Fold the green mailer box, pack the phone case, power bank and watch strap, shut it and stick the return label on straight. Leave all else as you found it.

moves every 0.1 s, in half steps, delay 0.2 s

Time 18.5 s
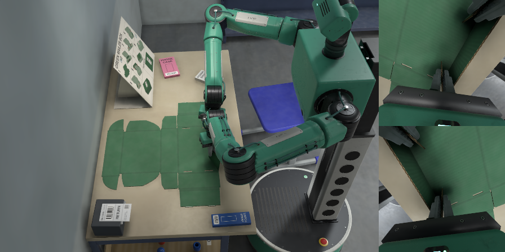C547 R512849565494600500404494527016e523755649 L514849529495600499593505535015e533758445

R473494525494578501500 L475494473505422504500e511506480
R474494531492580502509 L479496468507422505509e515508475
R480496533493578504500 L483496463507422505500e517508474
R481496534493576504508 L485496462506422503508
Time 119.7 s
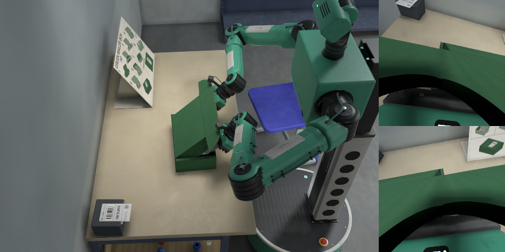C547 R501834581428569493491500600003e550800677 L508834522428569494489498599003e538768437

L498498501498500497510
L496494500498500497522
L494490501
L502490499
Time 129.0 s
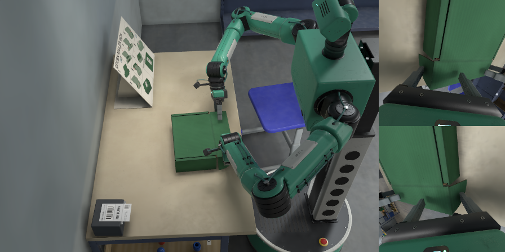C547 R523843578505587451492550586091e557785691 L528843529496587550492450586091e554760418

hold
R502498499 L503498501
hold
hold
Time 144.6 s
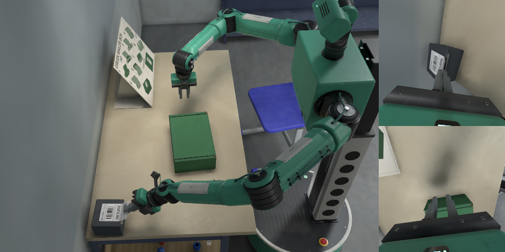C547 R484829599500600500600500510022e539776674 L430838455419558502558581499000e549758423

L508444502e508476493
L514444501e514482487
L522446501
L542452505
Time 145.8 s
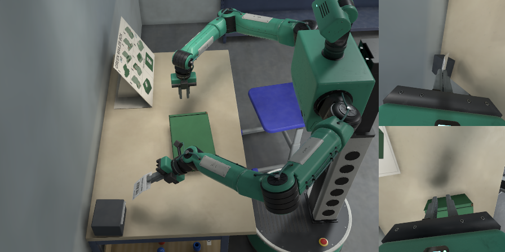C547 R484829599500600500600500510022e539776674 L454818477419559499559581500000e559748414

L556496604500496500500e451506547
L557498606500496500500e446506557
L557500606500496500500e444506563
L557500606500496500500e441506574
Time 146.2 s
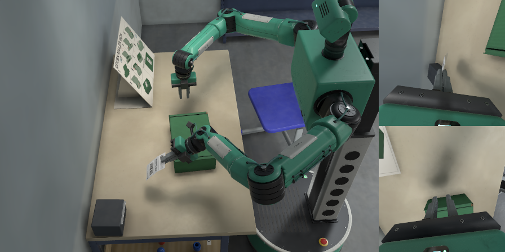C547 R484829599500600500600500510022e539775674 L467817500419559497559581502000e550749422

L555498607500496500500e440506584
L556498604500496500500e444514591
L557498606500496500500e446514599
L556500604500496500500e451518603
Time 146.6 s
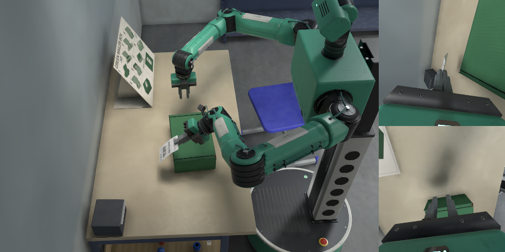C547 R484829599500600500600500510022e539775674 L479817522419559494559581504000e538750437

L557498606e457516604
L559500605500496500500e462504613
L554496596e471502617
L533498560500498500500e485504569
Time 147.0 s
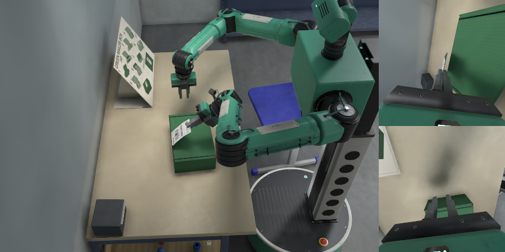C547 R484829599500600500600500510022e539776675 L491818545420559492559581505000e528753459

L514498520e495500524
Le500500500
hold
L501500497
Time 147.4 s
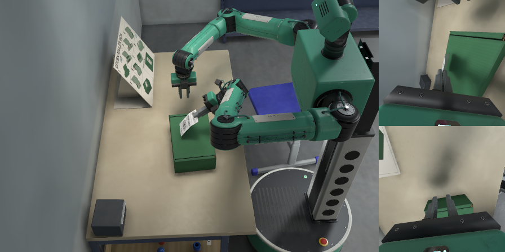C547 R484829599500600500600500510022e539776674 L497817556420559490559581506000e524753475

hold
hold
L501500497
L500500496
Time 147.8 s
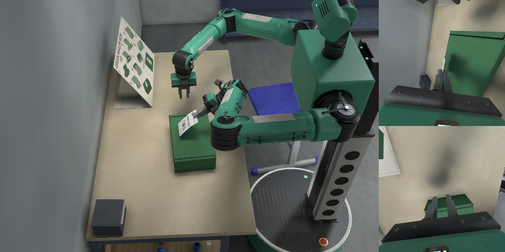C547 R484829599500600500600500510022e539775674 L497817556420559491559581506000e524753475

hold
hold
hold
hold
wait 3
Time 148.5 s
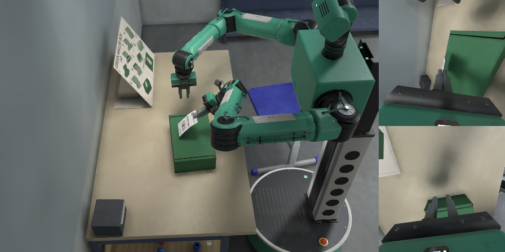C547 R484829599500600500600500510022e539775675 L496818556420559491559581506000e524753474

L503498498
L505498497
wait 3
L499516498
L497532499
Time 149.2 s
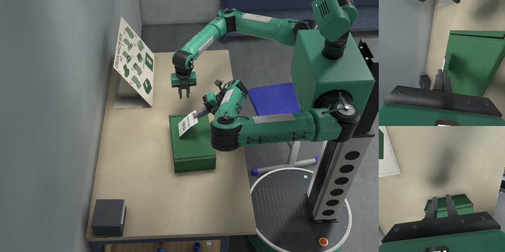C547 R484829599500600500600500510022e539775674 L497818555420559491559581506000e524753474

R502498499 L504536500
L513532499
L521532500
R502498496 L523532500
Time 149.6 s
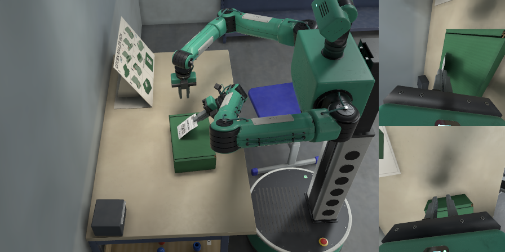C547 R484829599500600500600500510022e539775675 L497824556420559491559581506000e524757475

R502500483 L522534501e499524514
R499502463500498500500 L516534500e499518514
R502504432500496500500 L511530498
R504506412500496500500 L511524498
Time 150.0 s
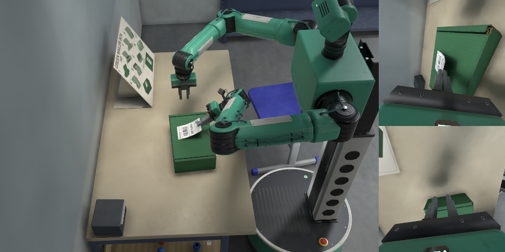C547 R484830597500600500599500510022e538776674 L501832556420559491559581506000e523762478

R504506435 L508514498
R504500475
hold
hold
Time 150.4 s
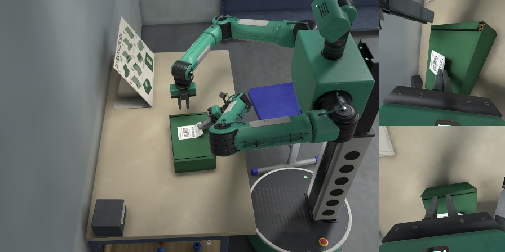C547 R484831583500600500599500512022e532777663 L502836556420559491559581506000e523766479

hold
hold
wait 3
R501502451
R499506403
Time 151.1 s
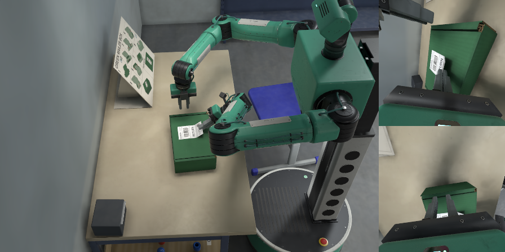C547 R484831583500600500599500512022e532777663 L502836556420559491559581506000e523766479

R499508383
R498508390
R500520412
R503532438
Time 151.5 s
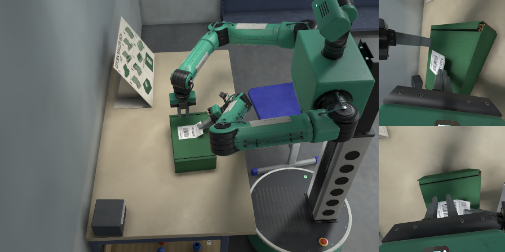C547 R483832567500600500599500512022e526779650 L502836556420559491559581506000e523766479

R504538467
R502534487
R502520496
R503510501
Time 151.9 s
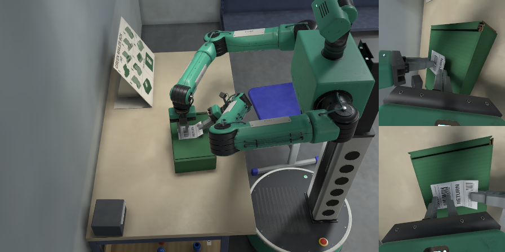C547 R483839553500600500599500512022e523782637 L502836556420559491559581506000e523766479

hold
hold
R502512499 L500496500500500500510
L500494500500500500512
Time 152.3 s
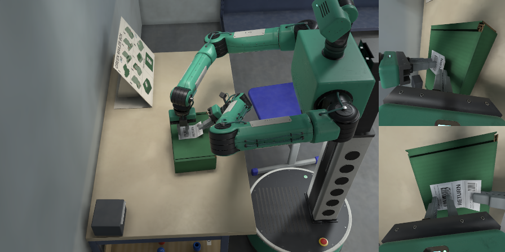C547 R483840553500600500599500512022e523783637 L502836556420559491559581506000e523766479

L500492500
L504492500
L527492503
L550492506
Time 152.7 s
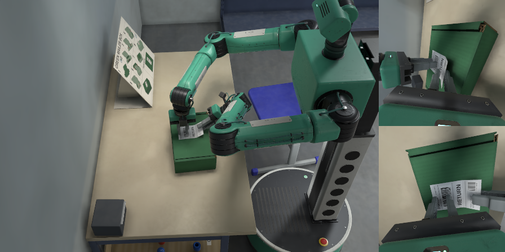C547 R483840553500600500599500512022e523783636 L502836556420559491559581506012e523765479

L567496507
L571500507e499518531
L567512507e499524531
L553524504e502530527
